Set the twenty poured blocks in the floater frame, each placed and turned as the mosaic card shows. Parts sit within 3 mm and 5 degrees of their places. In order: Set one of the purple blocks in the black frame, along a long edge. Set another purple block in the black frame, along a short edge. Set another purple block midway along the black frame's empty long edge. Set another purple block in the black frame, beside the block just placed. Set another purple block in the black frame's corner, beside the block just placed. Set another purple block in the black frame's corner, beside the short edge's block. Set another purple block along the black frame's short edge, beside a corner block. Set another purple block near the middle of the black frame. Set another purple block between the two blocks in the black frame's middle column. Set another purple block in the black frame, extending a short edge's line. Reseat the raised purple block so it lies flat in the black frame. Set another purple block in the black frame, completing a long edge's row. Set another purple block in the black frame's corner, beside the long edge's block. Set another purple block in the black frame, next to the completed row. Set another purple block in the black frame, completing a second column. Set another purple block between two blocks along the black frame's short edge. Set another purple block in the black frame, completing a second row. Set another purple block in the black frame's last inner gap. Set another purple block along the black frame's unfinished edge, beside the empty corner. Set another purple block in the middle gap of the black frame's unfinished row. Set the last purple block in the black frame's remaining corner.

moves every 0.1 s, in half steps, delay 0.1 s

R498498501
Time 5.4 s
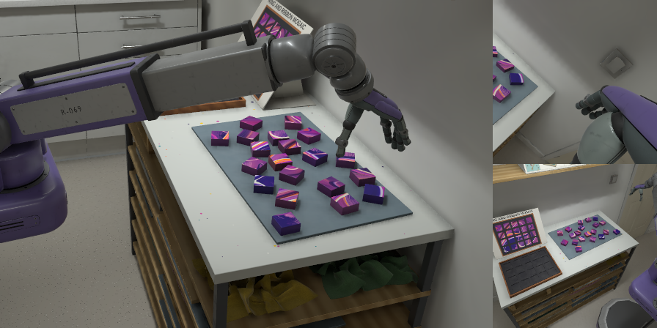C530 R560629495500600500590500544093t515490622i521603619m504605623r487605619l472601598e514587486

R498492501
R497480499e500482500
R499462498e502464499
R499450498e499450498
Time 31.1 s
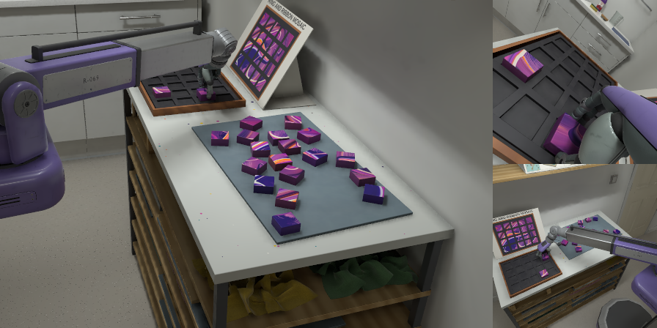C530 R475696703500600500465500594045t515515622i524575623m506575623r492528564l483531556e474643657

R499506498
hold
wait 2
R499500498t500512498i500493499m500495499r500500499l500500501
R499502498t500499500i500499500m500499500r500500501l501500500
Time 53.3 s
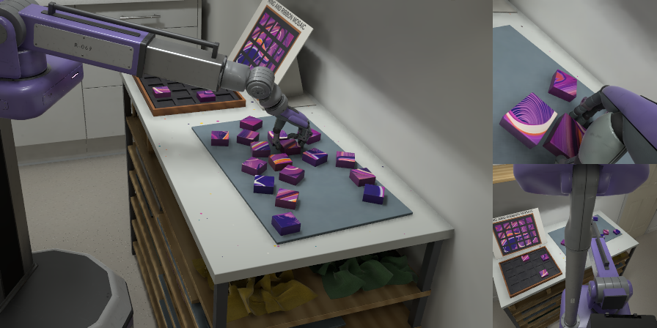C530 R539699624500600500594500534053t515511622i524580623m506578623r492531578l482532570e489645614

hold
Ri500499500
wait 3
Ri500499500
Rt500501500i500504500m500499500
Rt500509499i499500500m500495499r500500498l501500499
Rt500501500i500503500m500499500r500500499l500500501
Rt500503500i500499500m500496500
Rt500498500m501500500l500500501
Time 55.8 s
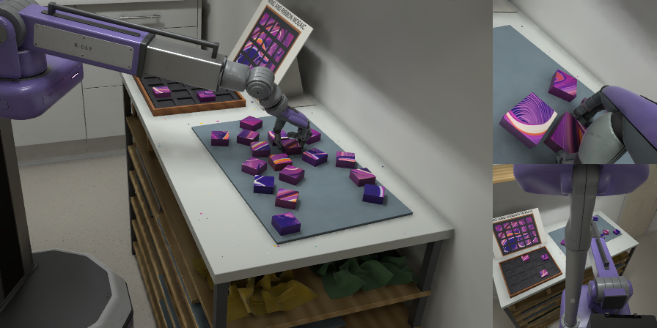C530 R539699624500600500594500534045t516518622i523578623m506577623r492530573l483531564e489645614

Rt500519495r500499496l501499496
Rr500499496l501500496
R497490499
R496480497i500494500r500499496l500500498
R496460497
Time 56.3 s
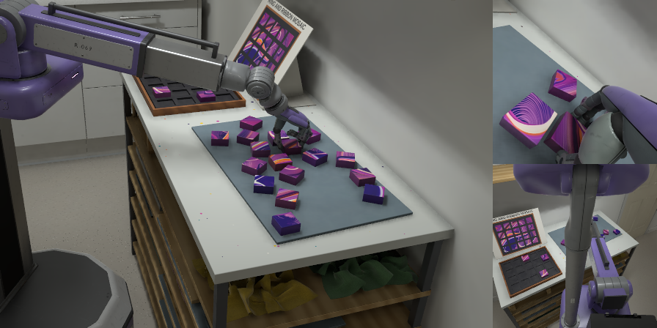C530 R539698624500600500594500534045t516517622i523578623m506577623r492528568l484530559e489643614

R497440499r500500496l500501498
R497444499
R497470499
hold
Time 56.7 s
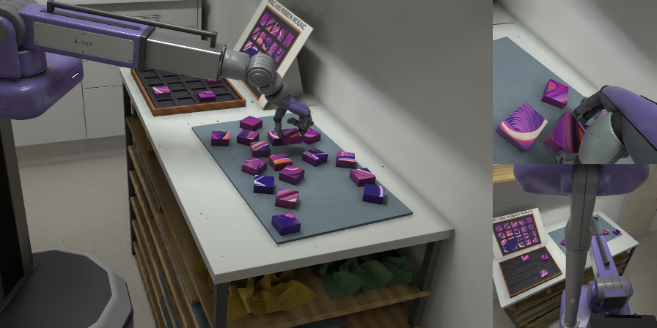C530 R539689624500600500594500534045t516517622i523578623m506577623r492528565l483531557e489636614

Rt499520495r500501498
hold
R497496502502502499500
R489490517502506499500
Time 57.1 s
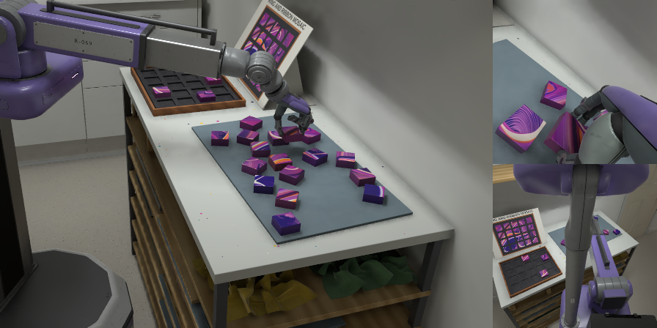C530 R539689624500600500594500534045t515518622i523578623m506577623r492529564l483531556e489636614

R477484538500514500500
R461482570500524500500
R448484595500532500500
R440490614499536498500
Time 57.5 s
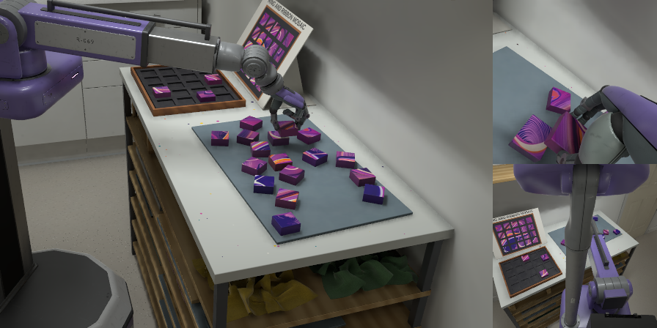C530 R534686634500600500598500522045t515518622i523578623m506577623r492529564l483531556e480634628

R437494622500540500500
R437496622500540500500
R438496624500540500500
R437498622500540500500
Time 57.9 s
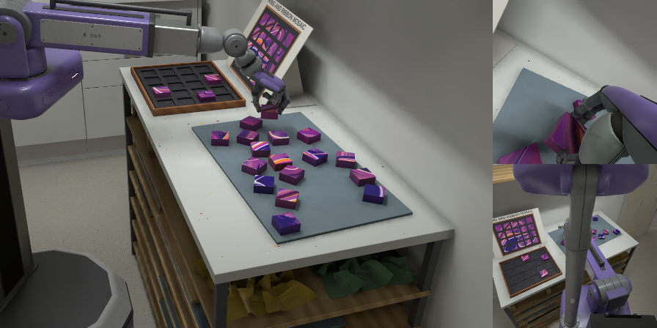C530 R521686659500600500600500495045t515518622i523578623m506577623r492529564l483531556e467633655

R436498623503542501500
R437498622503542501500
R439498621501540502500
R439498621501540502500t501519496
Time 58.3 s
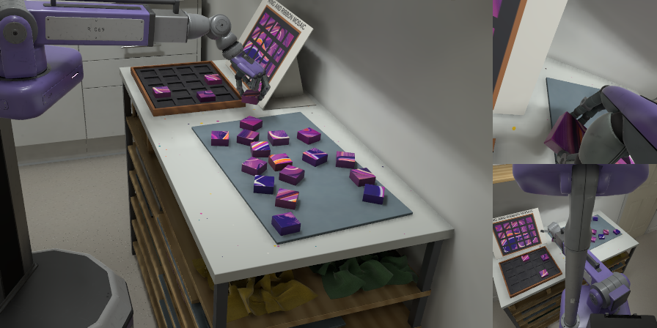C530 R508685684501600500594499466045t515518622i523578623m506577623r492529564l483531556e457633682

R437498622501540502500
R437498625501542502500
R439500621501540502500
R440500623501540502500
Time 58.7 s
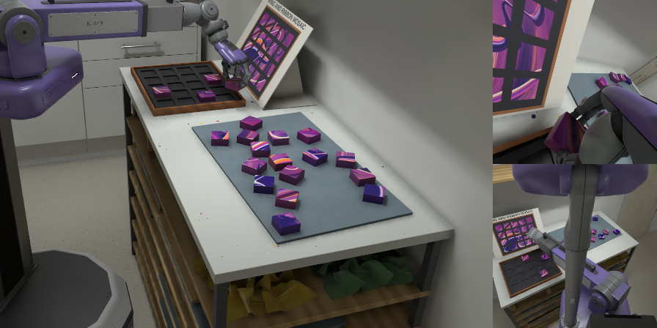C530 R496685709501600500581499441045t515517622i523578623m506577623r492529564l483531556e450633710

R438500624501540502500
R439500621502540503500
R442504617502540503500
R448508604502536503500
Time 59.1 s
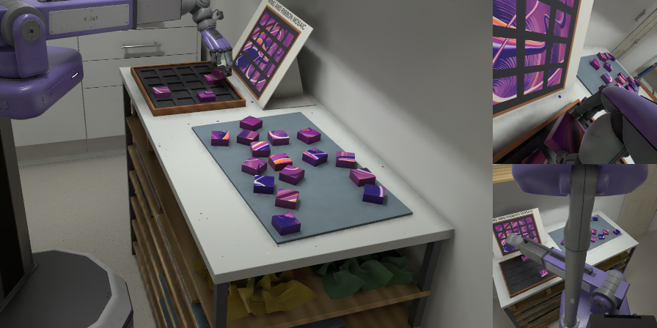C530 R483686733501600500561499421045t515517622i523578623m506577623r492529564l483531556e445634737

R454514590501530502500
R464516571502524503500
R475518553502518503500
R485516531502510503500
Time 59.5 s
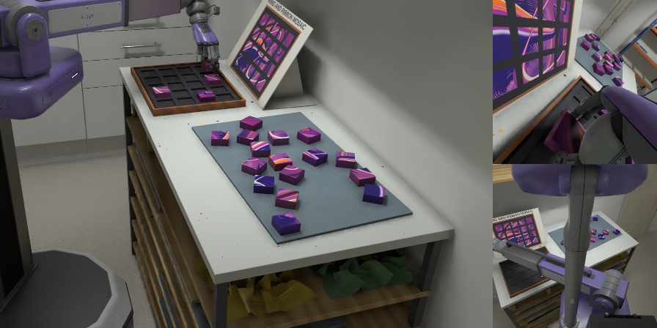C530 R474689751501600499544499410045t515517622i523578623m506577623r492529564l483531556e443636755

R493514513501506502500
R497508504
hold
hold
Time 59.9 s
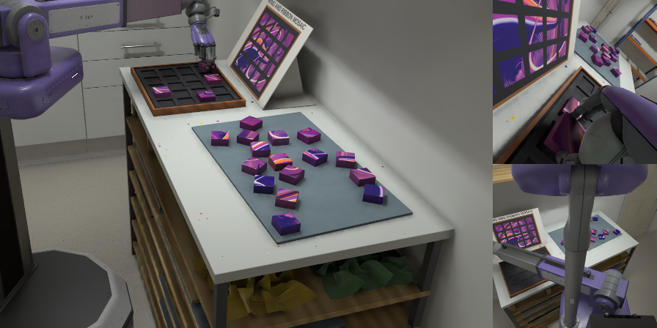C530 R473691754500600500540500408045t515517622i523578623m506577623r492529564l483531556e443638757

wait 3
R501498497
hold
R501498497
hold
hold
R501508497500502500500t502520496
R501518497500504500500
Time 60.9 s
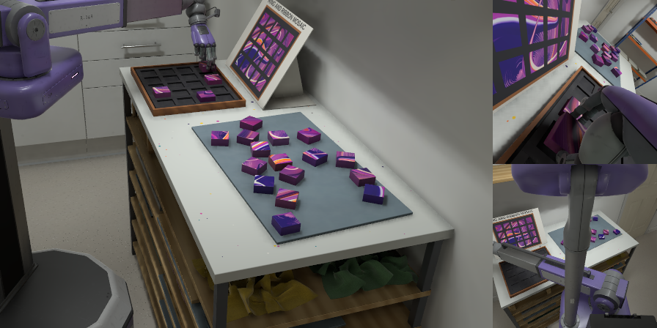C530 R473691754500600500540500409045t515517622i523578623m506577623r492529564l483531556e444639757

R502522499
R500520500
R499516498
R499512498
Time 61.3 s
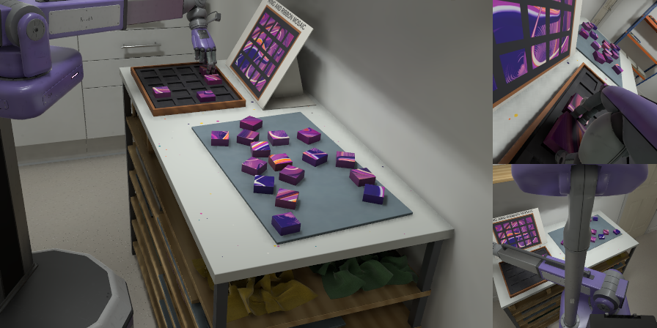C530 R473696754500600500539500408045t516517622i523578623m506576623r492529564l483531556e444643757

hold
R499502498
hold
hold
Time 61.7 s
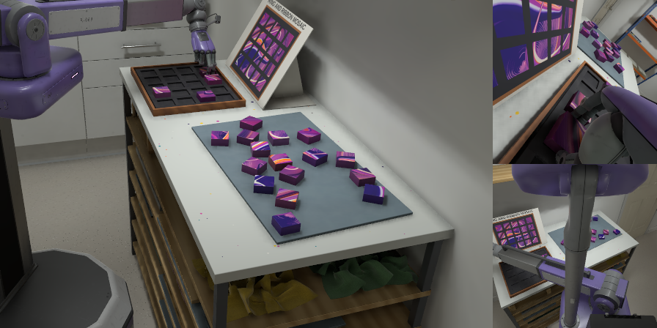C530 R473697754500600500539500408045t516517622i523578623m506577623r492529564l483531556e444643757

hold
R501490497
R501482497
Rt500520495
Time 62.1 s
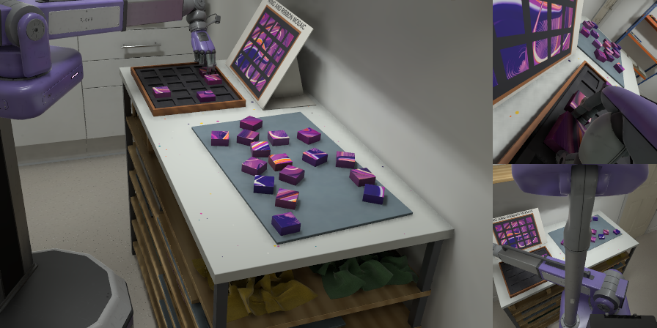C530 R473696754500600500539500408045t516517622i523578623m506577623r492529564l483531556e444642757

R499492498
hold
hold
hold
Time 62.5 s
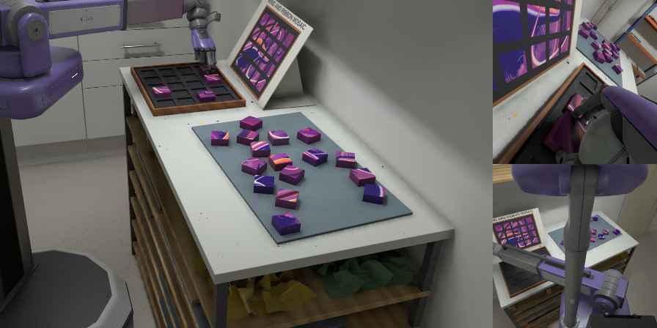C530 R473695754500600500539500408045t516517622i523578623m506577623r492529564l483531556e444642757

R499502498
R497506499500498500500
R497508499
R499510498
hold
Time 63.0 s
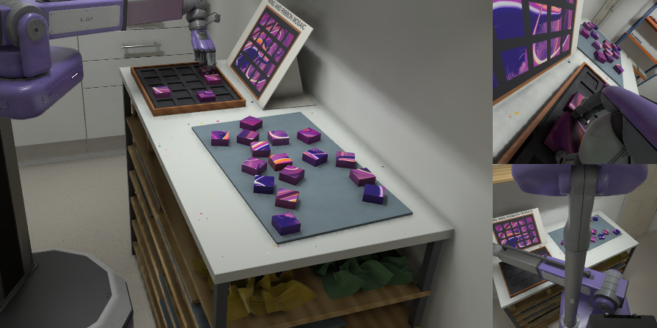C530 R473697754500600500540500408045t516517622i523578623m506577623r492529564l483531556e444643757

hold
hold
R499502498t500515497i500496500m499488497
R499504498t500505499i500499500m500496499
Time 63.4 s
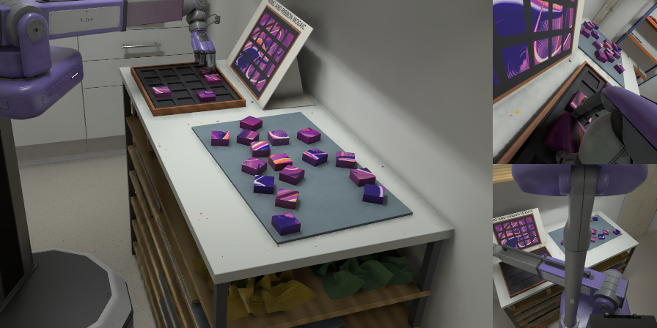C530 R473698754500600500540500408045t516517622i523578623m506577623r492529564l483531556e444644757

Rt500499500i500501500m500501500r500500501
R499500498r500500499
Ri500501500m500501500r500500499
R500498500t500499500i500501500m500502500r500500499
R500494500t500498500i500503500m500504500
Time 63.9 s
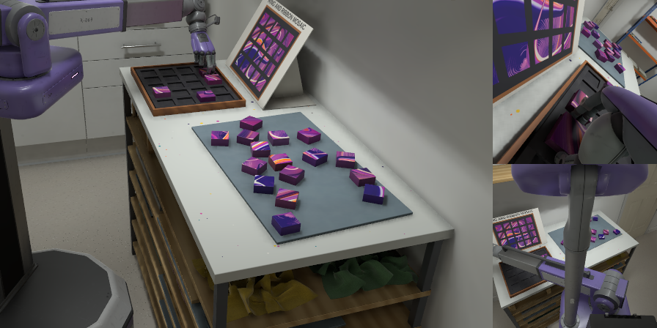C530 R473698754500600500540500408049t516515622i524579623m506577623r493529564l483531556e444644757

R499486498502500499500t500497500m500505500
R499476498t500498500
R499470498m500504500
R499478498m500501500r500500503l500500502
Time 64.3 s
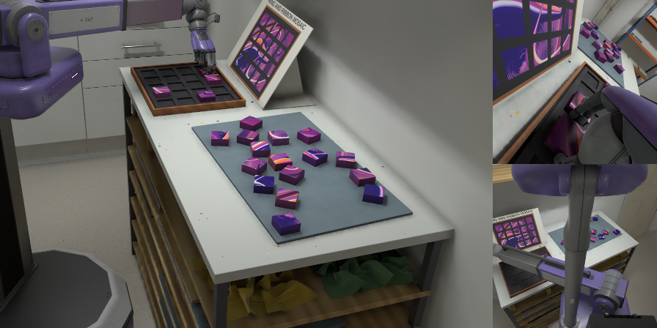C530 R473695754500600500540500408055t516513622i524582623m506582623r493529564l483531556e444641757

Rr499501507l500500508
Rt499500500m500499500r499501505l500500510
Rr499499506l500500505
Rr499501507l500500505
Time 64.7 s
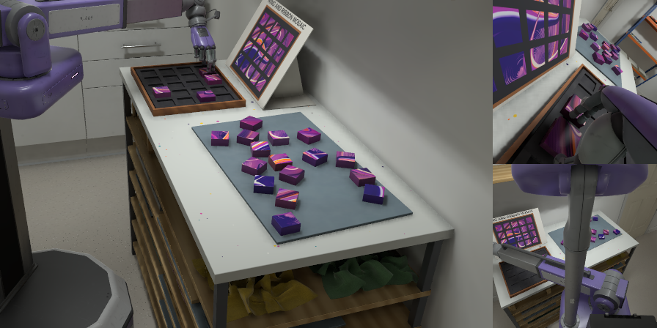C530 R473693754500600500540500408055t515513622i524582623m506583623r492530571l483531564e444640757

R505492488500496500500t500497500i500503500m500503500l500500505
R512480473500490500500r500502504
R525474447500480500500t500498500l500501502
R539474419500466500500l500501502
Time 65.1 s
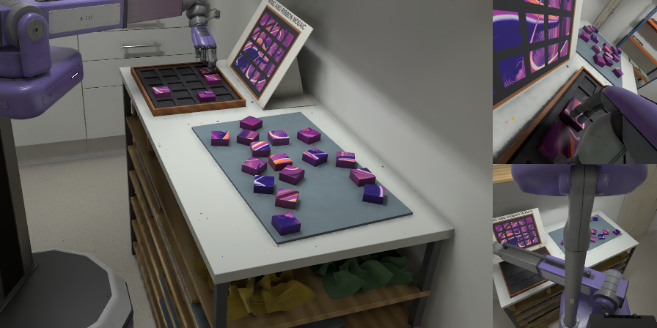C530 R475691751500600500544500410060t515510622i524585623m506585623r491531577l482531568e444637751

R551480394500456500500
R557486384500452500500l500501502
R560492382499450498500
R559496385501450497500
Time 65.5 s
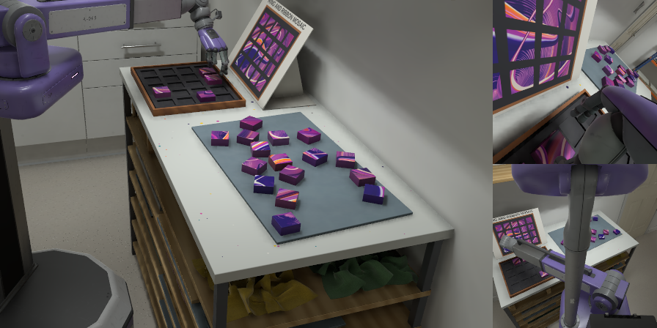C530 R485688730499600500569501427060t515510622i524585623m506585623r492531578l482532570e447635726

R562498385501450497500
R562498390499450498500
R564498393499450498500
R568498396501450497500
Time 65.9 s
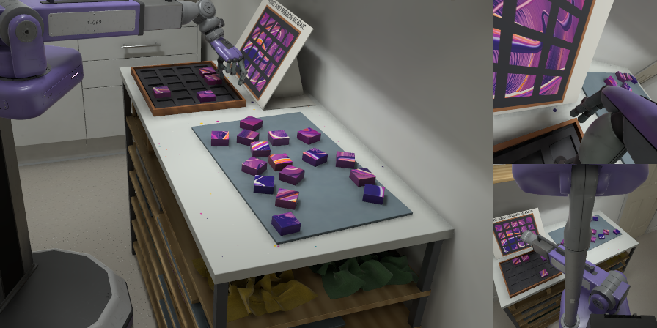C530 R498687708499600500590501456060t515510622i524585623m506585623r492531578l482532570e452634699

R572500396501450497500
R574500399499450498500
R578498397499448498500
R582498400501448497500
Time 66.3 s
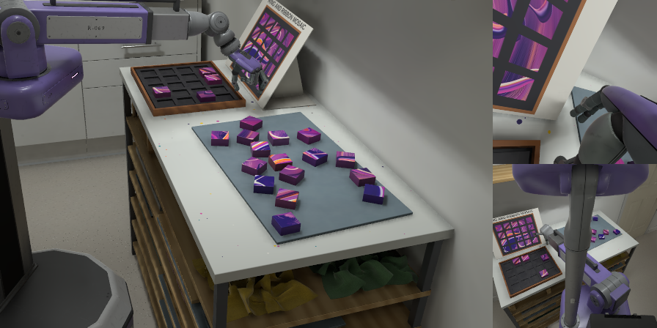C530 R513688688499600500599501490060t515510622i524585623m506585623r492531578l482532570e464634674

R586498400501450497500
R589498400501450497500
R590498399502450499500
R592502398502452499500
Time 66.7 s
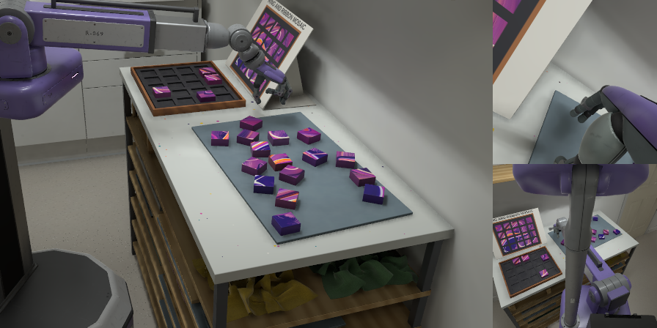C530 R530688668500600500597500525060t515510622i524585623m506585623r492531578l482532570e483635650

R587506406499456498500
R577510416499460498500
R563512428499466498500
R550516442502472499500
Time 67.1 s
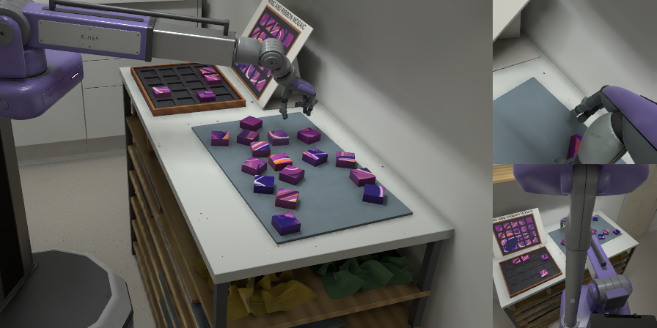C530 R548689651500600500585500553060t515510622i524585623m506585623r492531578l482532570e503637630

R533516461502482499500
R519516476500490500500
R505510488
hold
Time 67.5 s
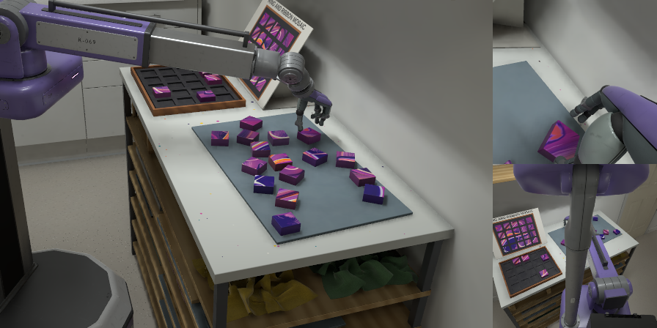C530 R554693643500600500578500563060t515510622i524585623m506585623r492531578l482532570e510640624

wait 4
R497496499
hold
hold
hold
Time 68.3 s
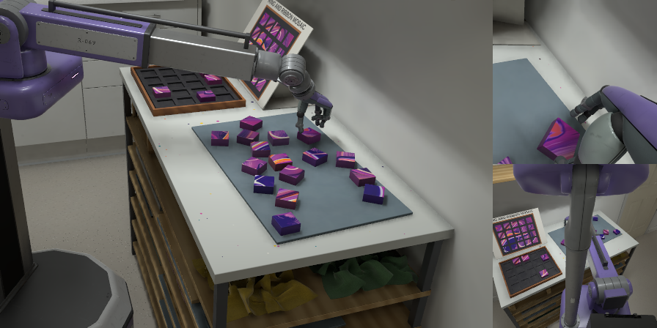C530 R554693643500600500578500563060t515510622i524585623m506585623r492531578l482532570e510640624

R497520499500498500500t500503500i500499500m500497500
R497538499t500505500i500497500m500495500
R497532499
Ri500498500m500495500
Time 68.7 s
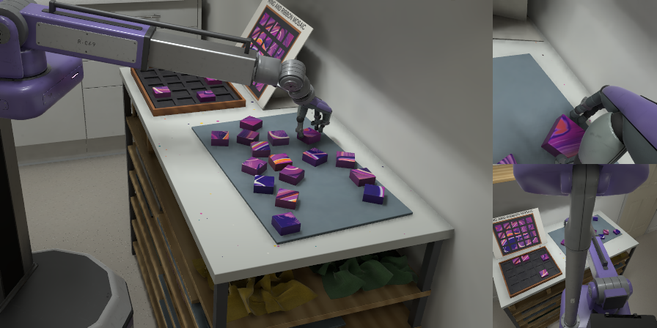C530 R554699643500600500577500563053t515514622i524583623m506581623r492531578l482532570e510645624

Ri500498500m500495500
Rm500495500
Rt500502500i500498500m500499500
Rt500498500i500498500m500501500
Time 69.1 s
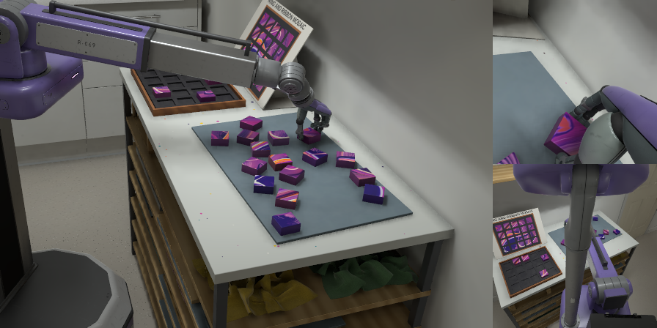C530 R554699644500600500577500563051t515514622i523580623m506579623r492531578l482532570e510645624

hold
Ri500498500
hold
Ri500498500
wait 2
Ri500497500
Ri500493500
Ri500493500
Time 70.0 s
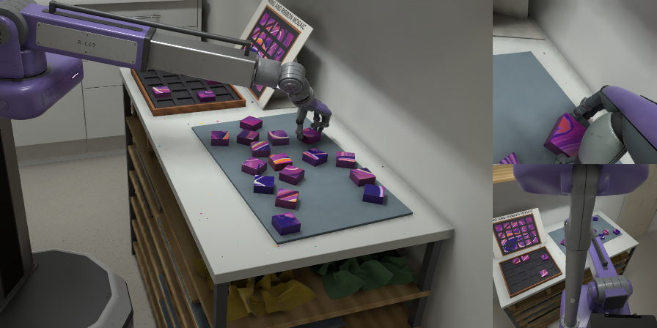C530 R554699644500600500577500563050t515512622i524576623m506579623r492531578l482532570e510645624

Rt500504500i500496500m500498500
Rt501514498i499494499m500494499r500499497l501500498
Rt502523495i499490498m500490497r500499496l501499496
Rt502525494i499487497m500490497r500499496l502499496
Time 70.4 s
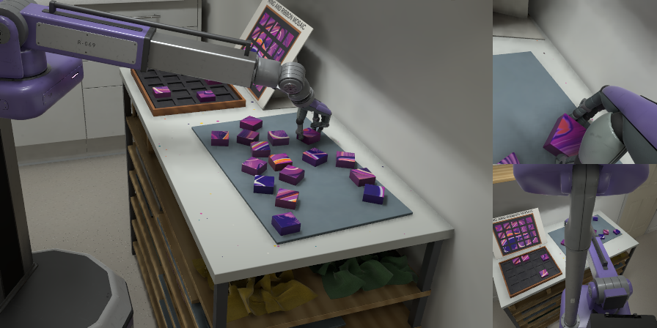C530 R554699644500600500577500563046t515515622i524575623m506576622r492531576l482532568e510645624

Rt502524494i499484497m500489497r500499496l502499496
R499488498r500499496l502500496
R499474498r500499496l501499496
R497452499r500499496l501499496
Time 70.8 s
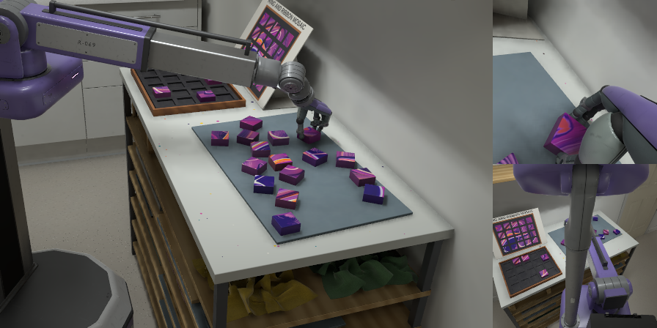C530 R555697643500600500577500563045t515516622i524575623m506576622r492529572l484531563e510643624

R497438499r500499496l500499496
R497452499
R499478498r500499496
Rr500499496l500501499
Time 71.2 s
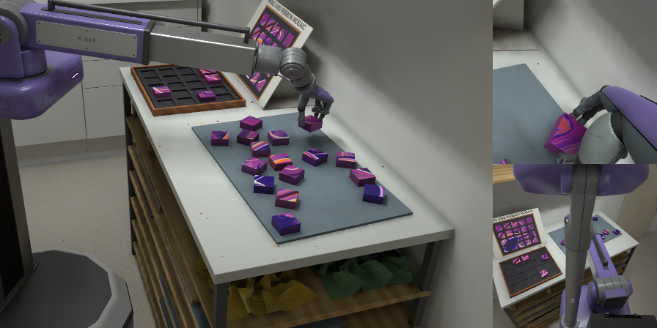C530 R554689644500600500577500563045t515516622i524575623m506576622r492528568l484530559e510636624

hold
R496496497
hold
Rt503524495r500501498l500500499
hold
R496496497
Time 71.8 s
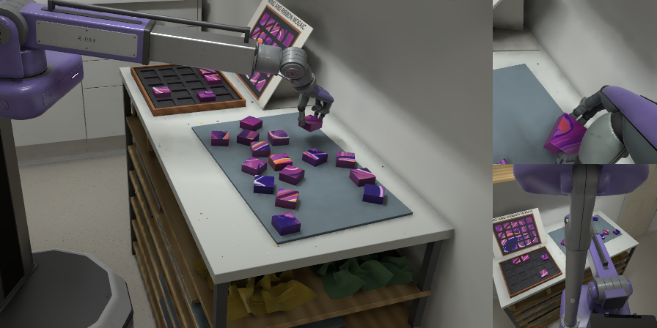C530 R554689643500600500577500563045t515515622i524575623m506575622r492528565l483531557e510636624

Rt503524494r500501498
hold
hold
R482490512
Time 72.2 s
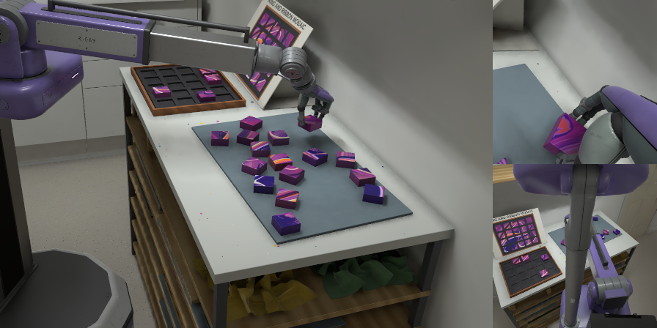C530 R554689643500600500577500563045t515515622i524574623m506575622r492529564l483531556e510636624

R464484529502502499500
R436482554501504497500
R418486571500506500500
R402490587500508500500
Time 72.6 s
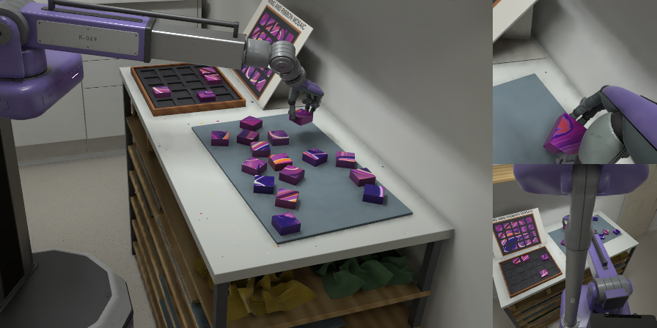C530 R543686653501600500579499561045t515515622i524574623m506575622r492529564l483531556e498634632

R399492590500508500500
R401496589500508500500
R403496588501508502500
R406498586501508502500
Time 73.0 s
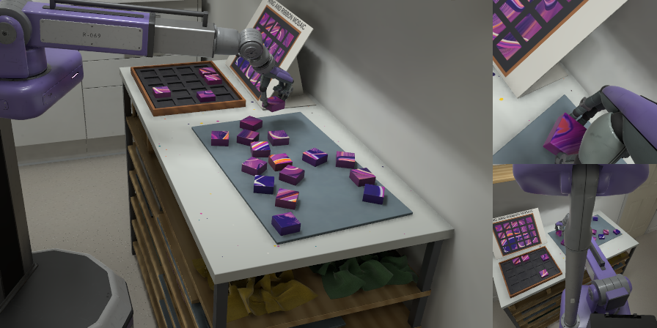C530 R523685671501600500583500556045t515515622i524574623m506575622r492529564l483531556e477633649

R411498584501508502500
R414498584501508502500
R420498583500506500500
R424498586500506500500
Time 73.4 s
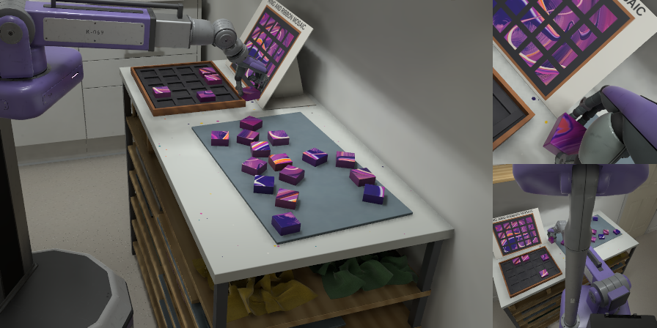C530 R506685689500600500586500552045t515515622i524574623m506575622r492529564l483531556e460633664

R431498586502508499500
R435498589503508501500
R439498589501508502500
R443498596501508502500
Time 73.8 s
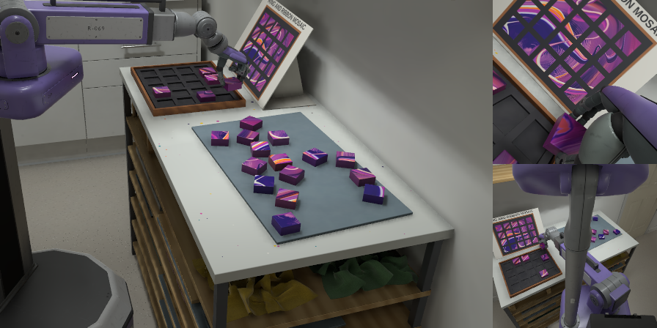C530 R493685707500600500589500547045t515515622i524574623m506575622r492529564l483531556e447633679

R449498597500508500500
R451498601500506500500
R454498603501506502500
R455498608503508501500
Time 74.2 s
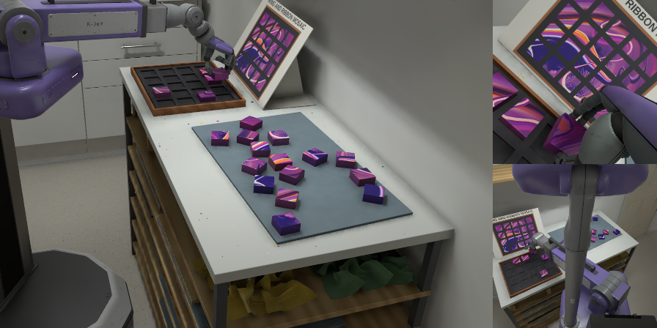C530 R483685727500600499591500542045t515515622i524574623m506575622r492529564l483531556e439633697

R457498611502508499500t504525494i497484498m500490498
R459500612500508500500
R460504614501506502500
R464508605503506501500
